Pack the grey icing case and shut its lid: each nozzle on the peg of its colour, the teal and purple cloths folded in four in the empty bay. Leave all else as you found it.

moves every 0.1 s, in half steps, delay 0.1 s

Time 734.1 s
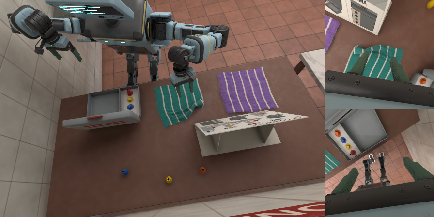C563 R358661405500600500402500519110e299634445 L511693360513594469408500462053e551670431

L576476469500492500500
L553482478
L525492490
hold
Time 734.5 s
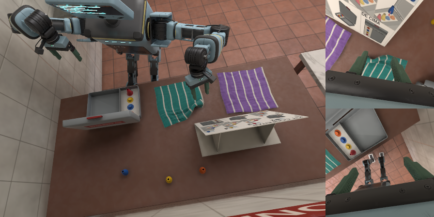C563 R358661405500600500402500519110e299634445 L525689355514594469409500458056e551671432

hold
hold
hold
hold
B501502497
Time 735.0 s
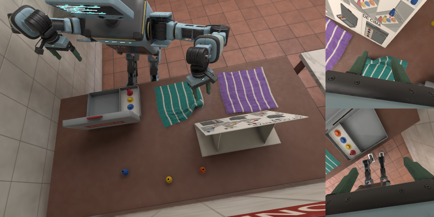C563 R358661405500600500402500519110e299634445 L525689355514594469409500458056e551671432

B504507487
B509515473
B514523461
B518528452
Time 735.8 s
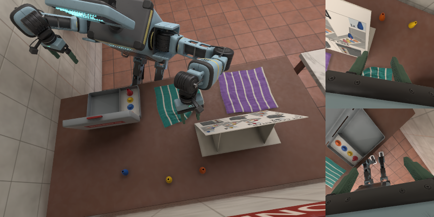C563 R354661404500600500409500541110e306634457 L505689318507594467402500480056e547671387

B511519467
B506511481
hold
hold
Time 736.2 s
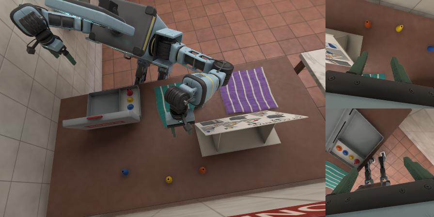C563 R353661404500600500412500547110e308634460 L498689308505594467401500486056e545671374

hold
hold
hold
hold
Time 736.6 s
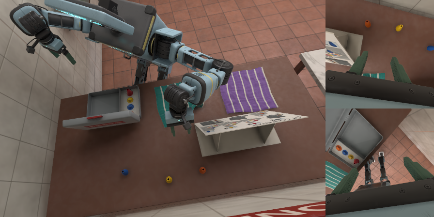C563 R352661404500600500412500547110e308634460 L498689308505594466401500486056e545671375

hold
L488522479
L475546454
L467564435
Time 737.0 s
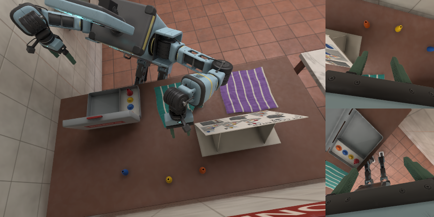C563 R352661404500600500412500547110e308634460 L496693304505594466401500486056e543671372

L463570429
L461574427
L460574428
L461574427e446502457
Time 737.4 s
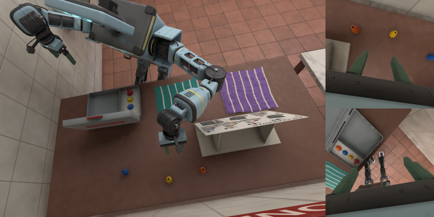C563 R352661404500600500412500547110e308634460 L488709288505594467401500486056e534671364

L460576425e443506460
L460574425e434508458
L461572430498500501500
L467560438
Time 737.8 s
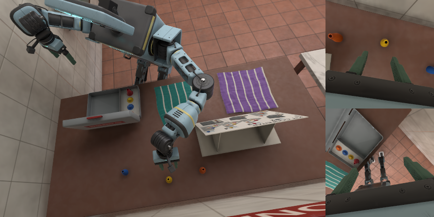C563 R352661404500600500412500547110e308634460 L479724273505594467401500486056e519673355

L474550452
L483528473
hold
hold
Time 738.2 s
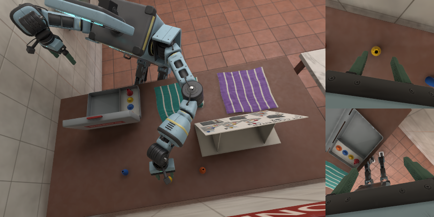C563 R352661404500600500412500547110e308634460 L476731266505594466401500486056e512676351

L503498500
hold
hold
L505520494
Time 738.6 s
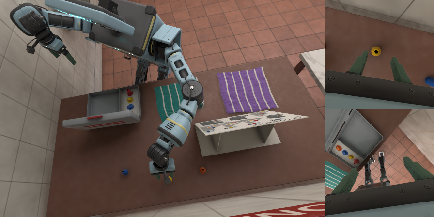C563 R352661404500600500412500547110e308634460 L476731266505594466401500486056e512676351

L512542489
L514554488
L510552490
L504548492
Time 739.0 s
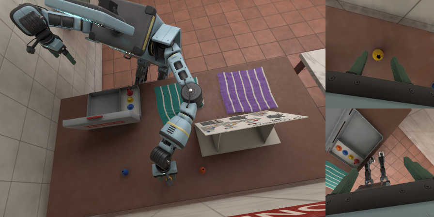C563 R352661404500600500412500547110e308634460 L479741264505594466401500485056e511681350

L503544493
L501542494
L502538496
L500524497
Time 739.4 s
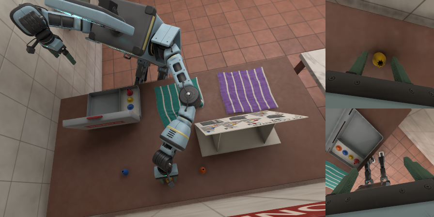C563 R352661404500600500412500547110e308634460 L479750262505594466401500486056e508685350

hold
hold
L500498500500500500497
hold
L500500500500500500497
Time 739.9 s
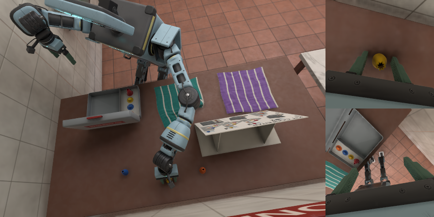C563 R352661404500600500412500547110e308634460 L479751262505594466401500486053e508686349

L500500500500500500497
L500500500500500500497
L500500500500500500497
L500500500500500500497
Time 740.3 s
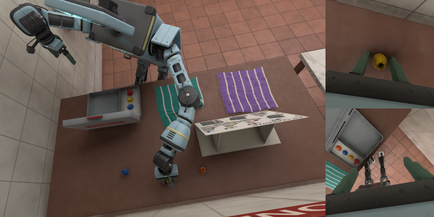C563 R352661404500600500412500547110e308634460 L479751262505594466401500486047e508686349

L500500500500500500497
L500500500500500500497
L500500500500500500497
L500500500500500500497
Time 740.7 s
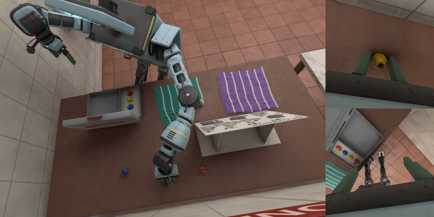C563 R352661404500600500412500547110e308634460 L479751262505594466401500486041e508686349

L500500500500500500497
L500500500500500500497
L500500500500500500497
L500500500500500500497
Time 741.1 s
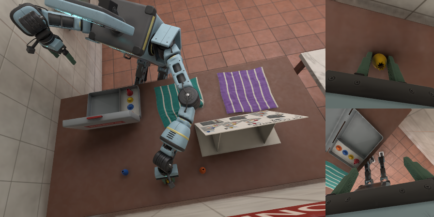C563 R352661404500600500412500547110e308634460 L479751262505594466401500486035e508686349

L500500500500500500497
L500500500500500500497
hold
L500500500500500500497
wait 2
L500470503e507478503
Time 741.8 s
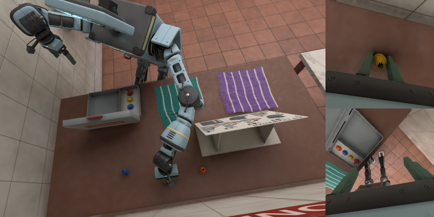C563 R352661404500600500412500547110e308634460 L479751262505594466401500486033e508686349

L499440508
L499422513
L499424520
L496428537
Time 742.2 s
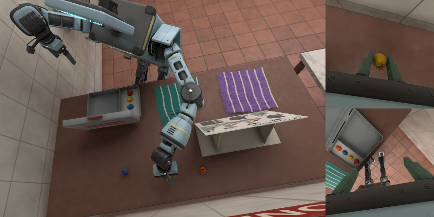C563 R352661404500600500412500547110e308634460 L478736265505594466401500486033e512679351

L494434555
L492440576
L491444592500502500500e560476537
L490446597e557480536
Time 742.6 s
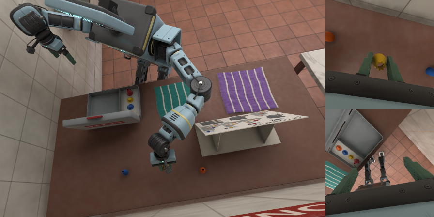C563 R352661404500600500412500547110e308634460 L477723280505594465401500486033e524673357

L490446597e548482535
L491446596
L490446597
L487446597503502500500
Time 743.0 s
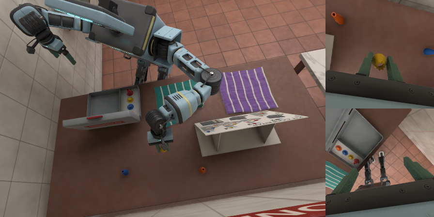C563 R352661404500600500412500547110e308634460 L475711301504594465401500487033e534671364

L484450599
L475454598
L463460597
L450472596
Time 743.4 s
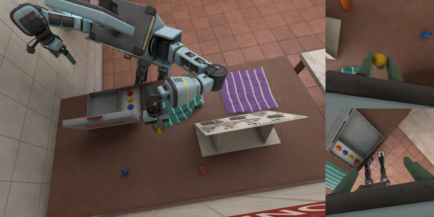C563 R352661404500600500412500547110e308634460 L469701322504594465401499488033e537669367

L440480593e471468483
L430490588e456462475
L423496583e439458469
L419500580
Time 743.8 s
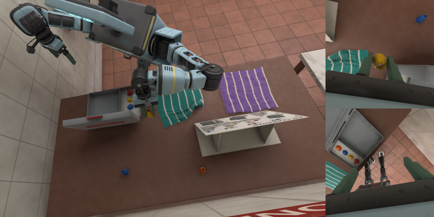C563 R352661404500600500412500547110e308634460 L455698340504594465401500487033e528661362

L419500580
L421504582
L424510580
L427524580e402466478
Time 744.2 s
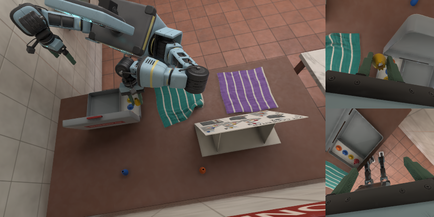C563 R352661404500600500412500547110e308634460 L438699358504594465401500487033e509653355

L433536578500502500500
L439552577
L445564572
L450570571
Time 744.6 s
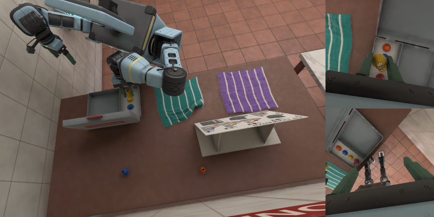C563 R352661404500600500412500547110e308634460 L425710374505594465401500488033e486650352

L453568569
L460560562e405516503
L470548548503500500500e427514507
L482528527
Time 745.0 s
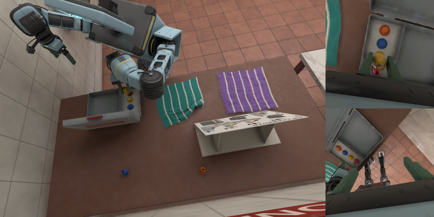C563 R352661404500600500412500547110e308634460 L416722387505594465401500488033e465654352

hold
hold
hold
L499522491
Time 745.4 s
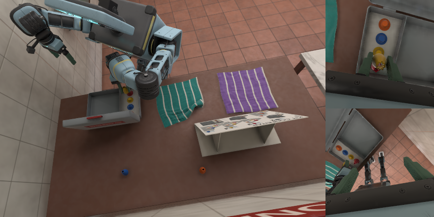C563 R352661404500600500412500547110e308634460 L415724388504594466401500488033e464654352

L499546484
L500556483
L499554488
L498552494
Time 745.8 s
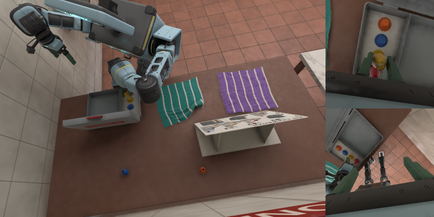C563 R352661404500600500412500547110e308634460 L415734385505594466401500488033e463662350

L499548498
L500538500e490518500
Re500500500 L501530502
L501524502
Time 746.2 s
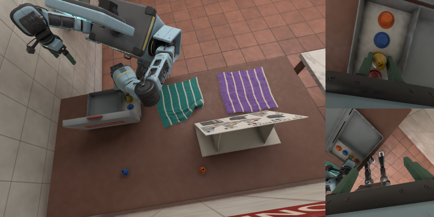C563 R352662404500600500412500547110e308635460 L415743385505594466401501488033e461666350

L500520500
L500518500
L499506498
hold
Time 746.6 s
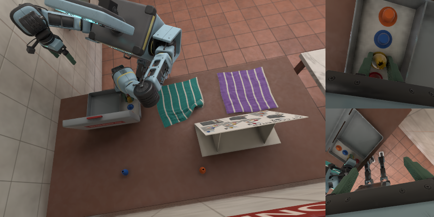C563 R352661404500600500412500547110e308634460 L415746385505594466401500488033e460668350

hold
L500500500501500502490
L500500500501500502490
L500498500500500500514
hold
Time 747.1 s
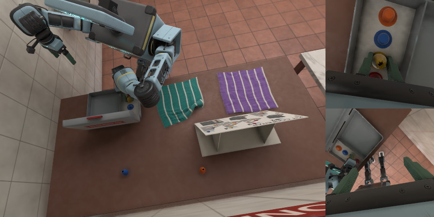C563 R352661404500600500412500547110e308634460 L415746385504594466401500488035e460668349

hold
hold
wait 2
L500484500
L500456500
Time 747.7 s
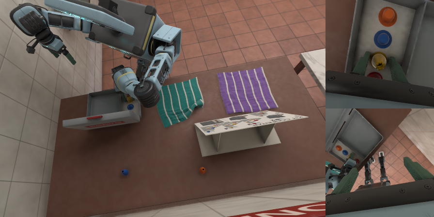C563 R352661404500600500412500547110e308634460 L415746385504594466401500488047e461667350

L499434498
L500424500
L500420497500502500500
L501418492
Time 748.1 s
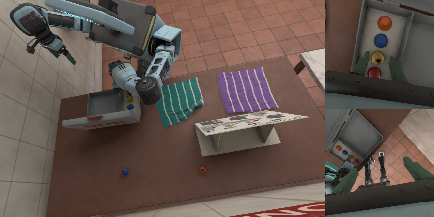C563 R352661404500600500412500547110e308634460 L415731385504594466401500488047e465658351

L502416479499504498500
L502414467499510498500
L504410456500514500500e563460510
L505406451500514500500
